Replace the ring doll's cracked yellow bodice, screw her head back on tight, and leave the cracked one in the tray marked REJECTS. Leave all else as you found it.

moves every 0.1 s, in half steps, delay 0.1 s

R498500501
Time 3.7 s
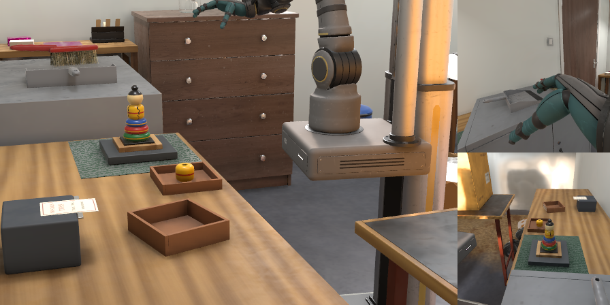C515 R486540760438550439422467553081t513490603i520589604m505590605e560501707

hold
Ri501500500
Rm501500500
Ri502500500m502500500
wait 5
R493502492504496499500
R477510468516480491500
R448524428539454484500
R423542382566422476500
R408556345591392474500
R410560329610372478500
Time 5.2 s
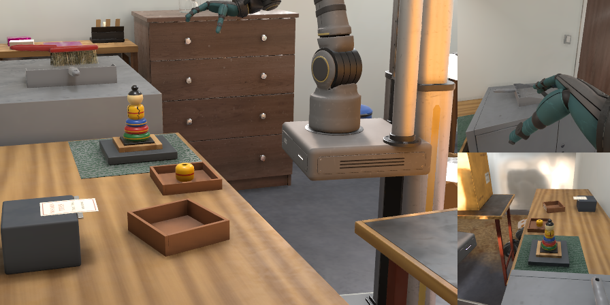C515 R478545748460568439408466522081t513490603i520589604m505590605e557501708

R420552334616364488500e440510485
R433540355609368497500
R446526386590388503500
R460514423564418504500
R478506457538452502500
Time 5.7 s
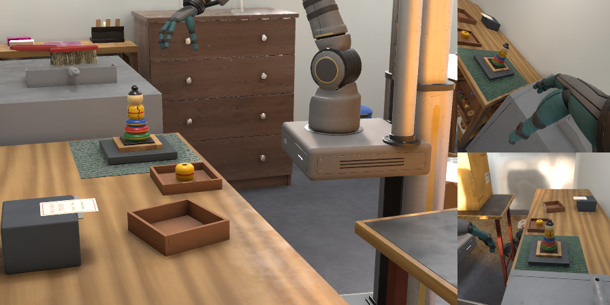C515 R465555720500599489431492428081t513490603i520589604m505590605e546503705

R491500482
hold
hold
hold
hold
B502505502
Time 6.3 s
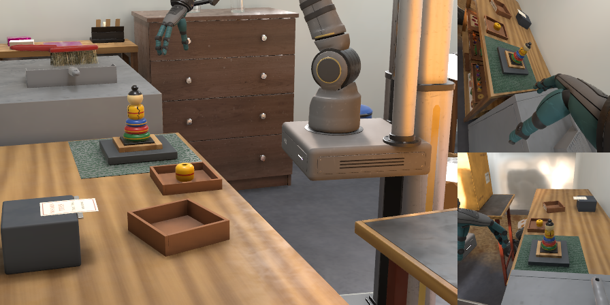C515 R463556717500600500442500418081t513490603i520589604m505590605e545504704

B507515506
B514528511
B519540516
B523549519
B526555522
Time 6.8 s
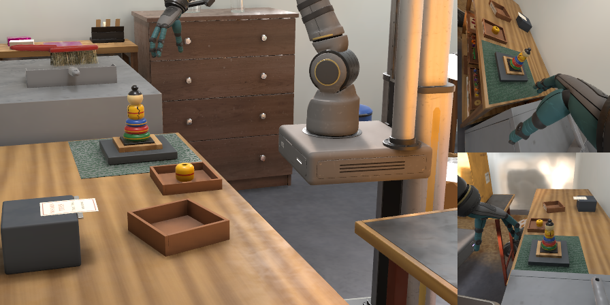C515 R459556699500600500445500417081t513490603i520589604m505590605e540504686

B527558523
B527558523
B525554521
B522547519
B517537515
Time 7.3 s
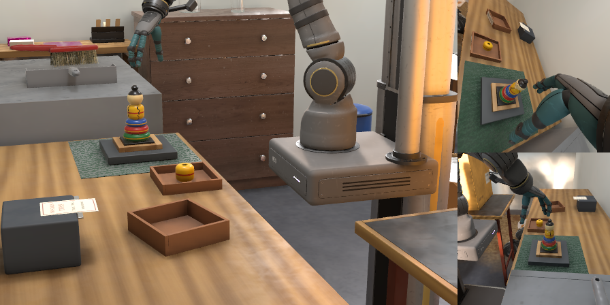C515 R451556658500600500452500412081t513490603i520589604m505590605e533504653

B512525510
B506513505
hold
hold
hold
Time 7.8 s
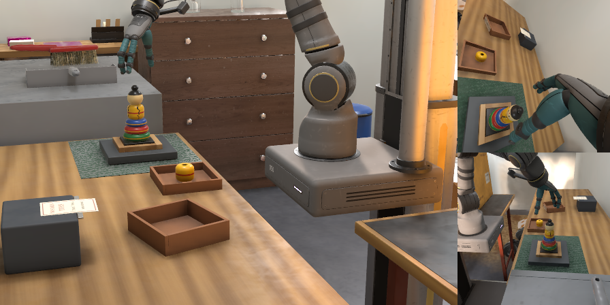C515 R449556645500600500454500411081t513490603i520589604m505590605e532504644

hold
R497508497500510500500t500501500i500496501m500498500
R492516497500520500500t500507501i500490501m500493500
R489524494500530500500t500511501i500486501m500488500
R486528493500534500500t500515501i500488500m500488500
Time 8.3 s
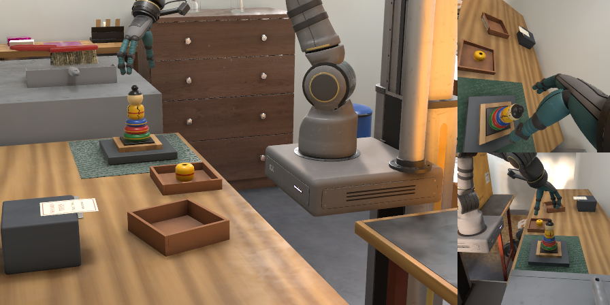C515 R449557645500600500449500414078t513493604i520582606m505586605e533503644

R485528491500534500500i500496500m500488500
R488526492500538500500t500505500i500496500m500495500
R491520493501554502500i501500500m500499500
R495514498501576502500t500506500i500496500m500498500
R497508499501600502500t500502500i500499500
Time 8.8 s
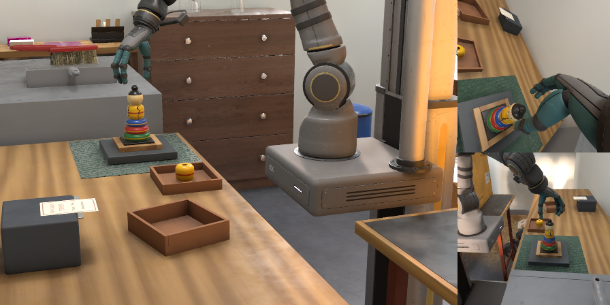C515 R446562644500600500426500432056t513505605i520573606m505574605e538501641

R500504500500614500500t500505500i500498500m500497500
R500502500501618502500t500499500m500499500
R500502500501614502500
R497502499501612502500
R497502497501612502500
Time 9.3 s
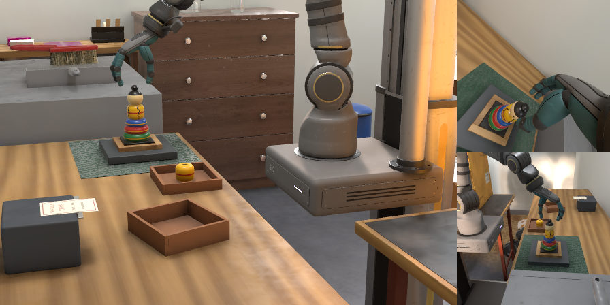C515 R447564644502600500400502502051t513508605i520571605m505572605e548499637

R496502500503616503500
R496500501503620503500
R495500504505626502500
R495500504505630502500
R497502503504632500500
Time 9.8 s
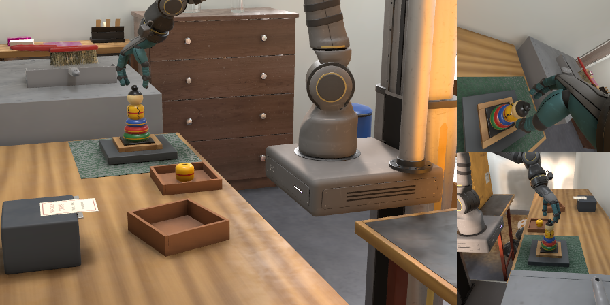C515 R447564643501600498432502573051t513507605i520571605m505572605e541500635

R499504503504634500500
R501504502502634499500
R501504502502634499500
R500504500501624497500
R500506500503602497500
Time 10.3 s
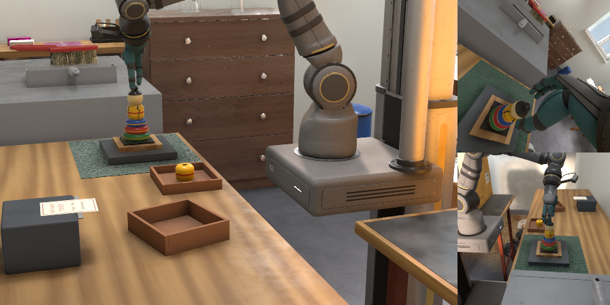C515 R446565644499600499516501599051t513507605i520571605m505572605e520510632

R500506500501574497500
R502504499502542499500
hold
R500500500
hold
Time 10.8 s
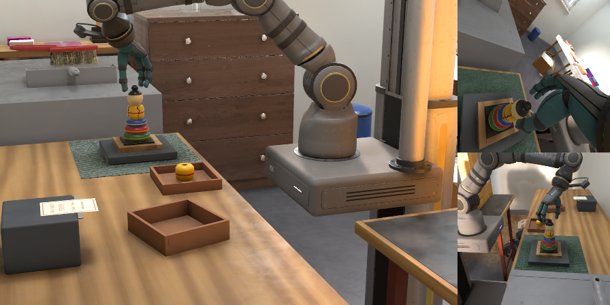C515 R446566644500600500554500584051t513507605i520571605m505572605e512516631

hold
R501512502t500501500i500499500m500498500
R501526502m500499500
R501536502t500508500i499496500m500496500
R501538502t500501500i500498500m500498500
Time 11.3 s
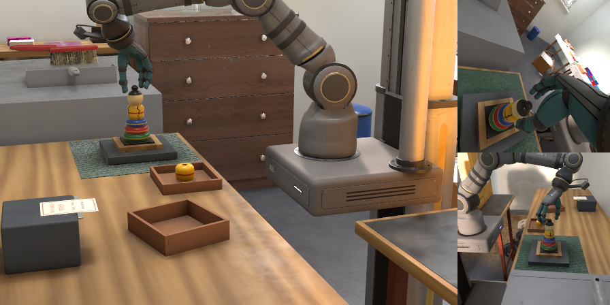C515 R446568644500600500554500584050t513508605i520570605m505570605e512516631

R500528500t500504500i500495500m500495500
R500518500t500504500i500495500m500495500
Rt500504500i500495500m500495500
Rt500504500i500494500m500495500
Rt500504500i500495500m500495500
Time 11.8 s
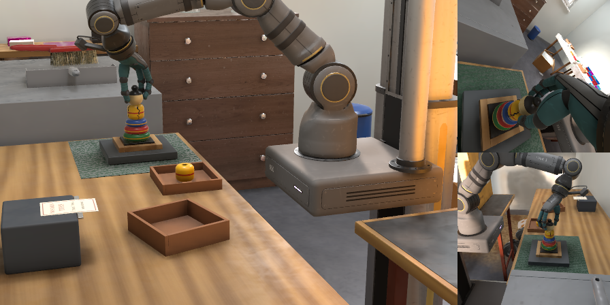C515 R447573644500600500554500584037t513514605i520564606m505564605e512516631

Rt500504500i500494500m500495500
Rt500505500i500500499m500495500
Rt500500499i500501500m500497500
Rt501512497i499493498m500495498
Rt502522494i498486497m500490496
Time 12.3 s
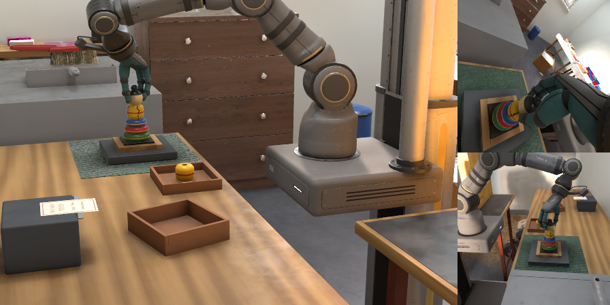C515 R447573644500600500554500584031t513517604i520561605m505559606e512516631

Rt502523494m500489496
Rt501521495i499489498m500491497
Rt501521494
Ri499488497m499490496
Rt502522494
Rt502522493i498487497
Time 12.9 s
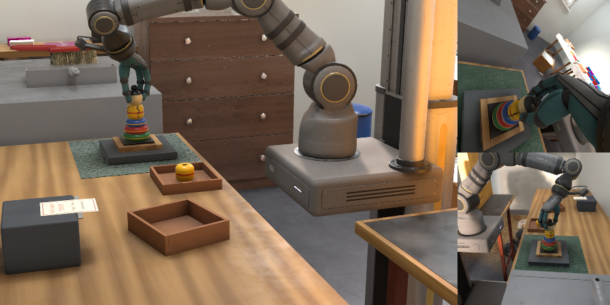C515 R447573644500600500554500584028t513519604i520560605m505558605e512516631

Rt502523493m500489496
R500498500500490500500
R500498500500476500500t502524492i499486496e516486509
R500498500499448498500
R501498502500424500500t502525492m500488496
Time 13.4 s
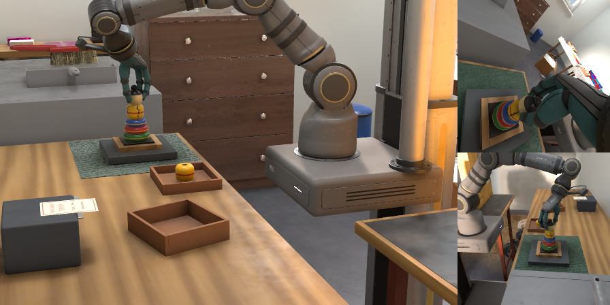C515 R446573644500600500545500589028t513519604i521560605m505558605e514514631

R501498502500396500500
R500498500500374500500t502526491i498485496m500488495
R500498500500362500500
R500498500500356500500t503528490m499487495
R502500499500354500500
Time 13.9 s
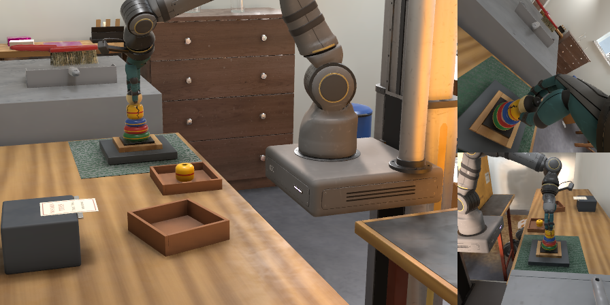C515 R446573644500600499465501594027t513519604i521559605m505558605e532503634

R501500497500356500500i497484496
R501500497500368500500
R499498498501382502500
R498500501501394502500
R497500503499402503500
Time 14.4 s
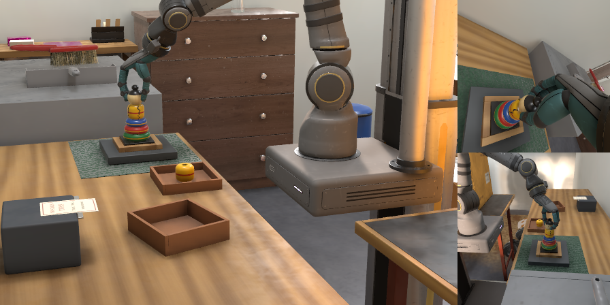C515 R447573643501600500405501532027t513520604i520560606m504558605e546499636

R497500503499406503500
R497500503498404501500
R496500501498392501500
R496500500498374501500
R495498498496360501500
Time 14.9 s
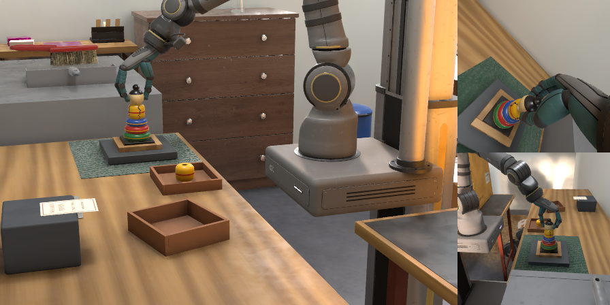C515 R447573644501600502407502463027t513520604i520560606m504558605e542500640

R497498497496354501500
R497498497496352500500
R497500499496352500500
R498500501497352499500
R499500503497356499500t501522493i499486496m500489496
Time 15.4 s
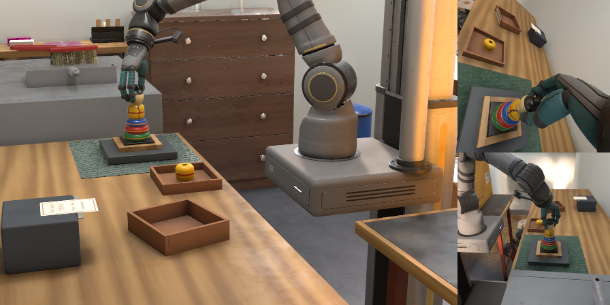C515 R446572644499600501481501402027t513519604i520560606m504558605e522510649

R501500502497378497500t500509498i500495499m500496499
R500500500499410496500t500499500i500501500m500501500
R500500500499468498500t500499500
R500500500499524498500t500499500i499502500m500502500
R502498499500578500500t500499500i500503500m500502500
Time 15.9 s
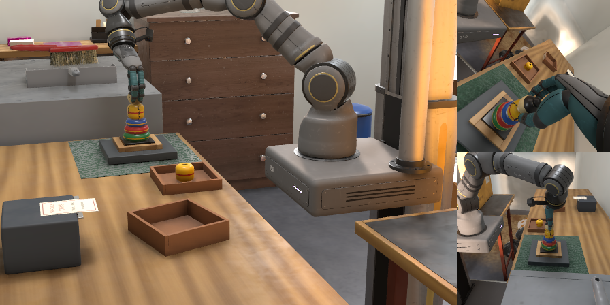C515 R446573644500600500531500405032t513516604i520561606m504560605e511519652

R502498499500616500500t500496500i500505500m500505500
R502498499500638500500t500494500i500505500m500507500
R500498500500648500500t500494500m501505500
R501498502500652500500t500497500
R501500502500650500500t500501500
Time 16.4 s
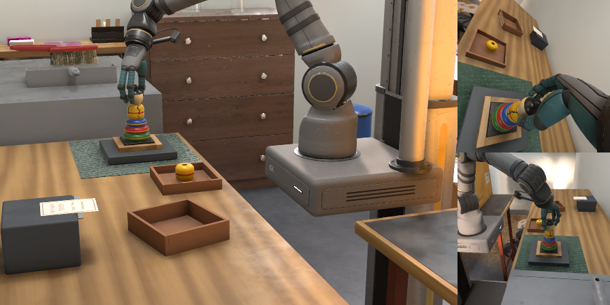C515 R446572644501600501447501416044t513510605i520567606m505567605e530505646

R501500502499642503500
R501500502501630502500
R501498502501620502500
R499496498501608502500i500499500
R497496497501600504500
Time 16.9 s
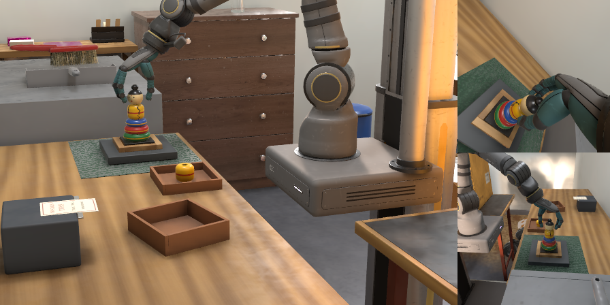C515 R447573644502600500401502490042t513512605i520567606m505567605e545500638

R495496498501596504500
R495498498501600504500
R496498500503606501500
R494496502503616503500
R494494502505630502500
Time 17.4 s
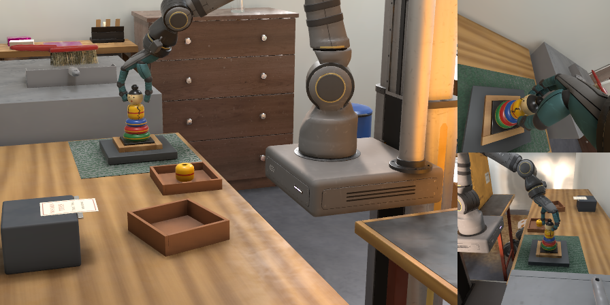C515 R447573644502600499417502556042t513512605i520566606m505567605e544500636

R494496502505642502500
R496496501504648500500
R498498501504652500500e380550486
R500500500502652499500
R500500500502640499500
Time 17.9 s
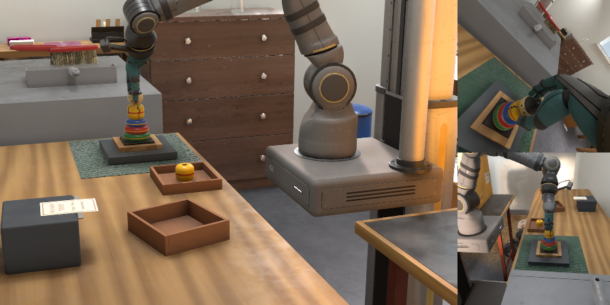C515 R446572644499600499502501600042t513512605i520566606m505567605e524507633

R502502499501612497500
R502500499501578497500t500505500i500494500m500495500
R502500499501546497500
Rt500505500i500494500m500495500
Rt500504500i500493500m500495500
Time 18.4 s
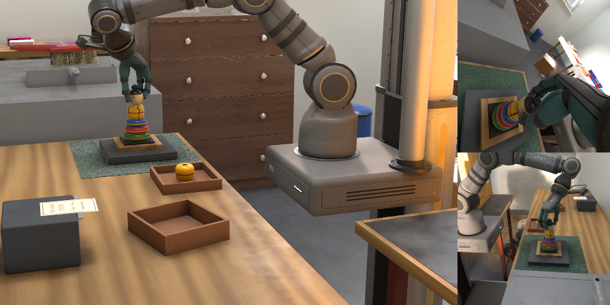C515 R447572644500600500554500584033t513516605i520561606m505562605e512516632

Rt500504500i500499500m500495500
Rt500503499i500496499m500498499
Rt501515497i499491498m500494498
Rt502522494i499487496m500491496
R500500500500498500500t501520495i499489497
R500500500500474500500t501518495i498488497
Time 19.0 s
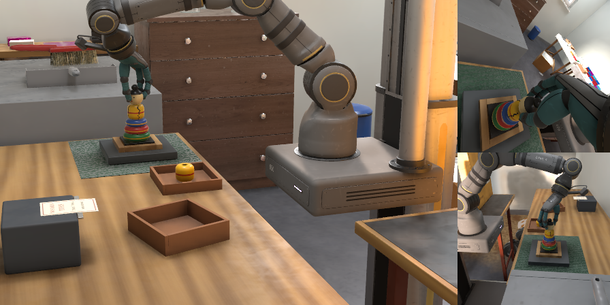C515 R447572644500600500554500584028t513518604i521559605m505560605e512516632

R498500501500442500500t501517496i498490498m500492498
R498500501500404500500t501516496
R500500500500378500500t501515496m500493498
R500500500500360500500t501517496m500492498
R501498497500352500500t502518495i498488497m499491497
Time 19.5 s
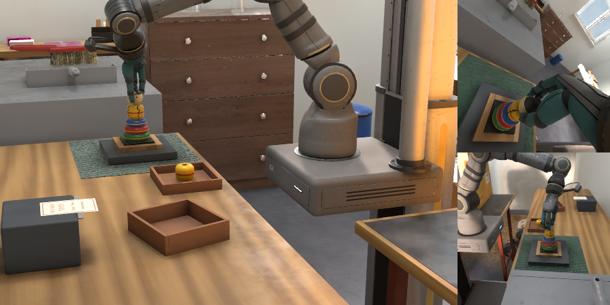C515 R446572644500600500496500600028t513518604i520559606m506560605e525506633

R501500497500350500500t502520495m499490497
R501500497500350500500
R502500499500362500500
R500500500500376500500
R500500500500390500500
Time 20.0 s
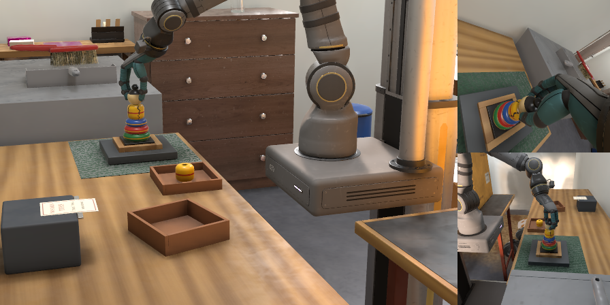C515 R447572643501600500414501552028t514519604i520559606m504559605e544500636

R499500503499398503500
R499502503499402503500
R498502505498404501500
R497502503498396501500t500519495m501491498
R496500501498382501500
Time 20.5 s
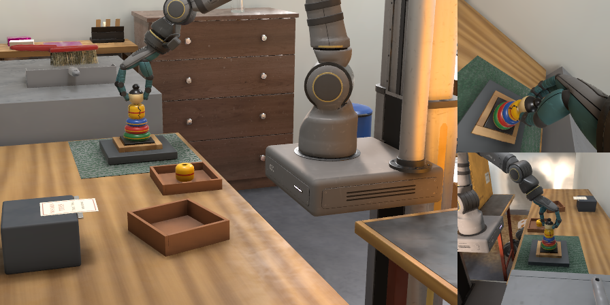C515 R447572644501600502401502486028t513519604i520559606m504559605e545499638

R495500498496368501500
R495500498496356501500
R497500497496350500500e398546563
R497498499496348500500
R498498501495348498500
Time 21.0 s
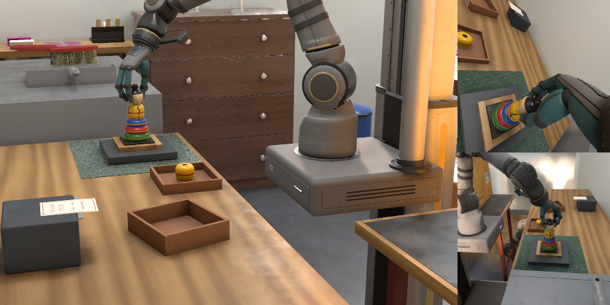C515 R447572644500600502454502411028t512518604i520559606m505559606e529505647

R499500503495350498500t502518495i499489497m500492497
R501500502497368497500t501509499i499495499m500496499
R501500502497396497500t499500500i499500500m500500499
R500500500499448498500t499499500i500501500m500501500
R500500500499506498500t499499500i500502500m500502500
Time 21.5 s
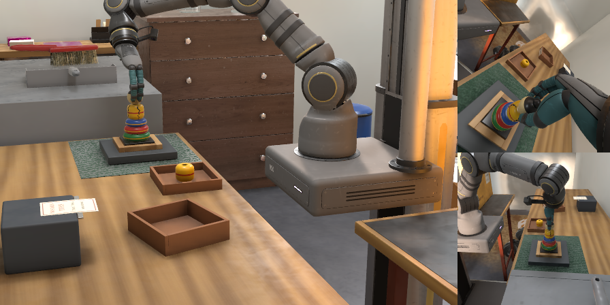C515 R447572644499600500535500406031t513516605i520560606m505560605e511519653

R500500500499564498500t499499500i500502500m500502500
R500498500499606498500t500498500i500503500m500504500
R500498500500632500500t500494500i500507500m500506500
R501498502500646500500t501494499i500506499
R501498502500650500500t501497500i500504500
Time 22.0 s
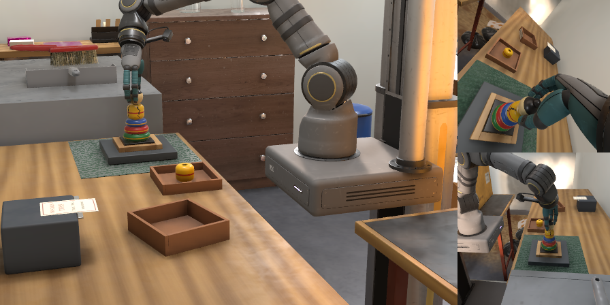C515 R446572644500600501471501404042t512511605i520566606m505566606e524508650

R501500502498652501500t501500500i500501500m500501500
R501500502499646503500t500502500
R501500502501638502500
R501498502501626502500
R500496500501614502500
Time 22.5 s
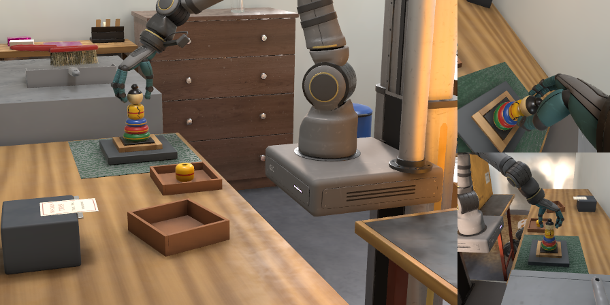C515 R447573644502600500404502471043t513512604i520567606m505567606e543500639

R497496499501606502500
R497496497501600502500
R495498498501604502500
R496496500503608503500
R494496500503618503500
